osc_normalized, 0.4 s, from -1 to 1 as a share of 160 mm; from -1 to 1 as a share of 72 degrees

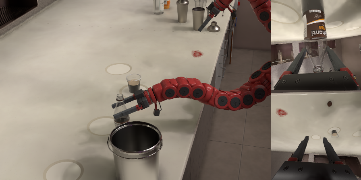R 654 270 303, 45 36 -82, -63 78 0, 52. L 373 904 160, 32 89 -32, -94 34 0, 70. Camera -904 1439 1028, 78 -39 -49, -47 -88 -5

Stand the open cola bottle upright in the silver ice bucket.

[0.000, 0.000, 0.000, 0.000, 0.000, 0.000, -0.31, -0.010, -0.030, 0.221, -0.124, 0.046, 0.001, -0.50]
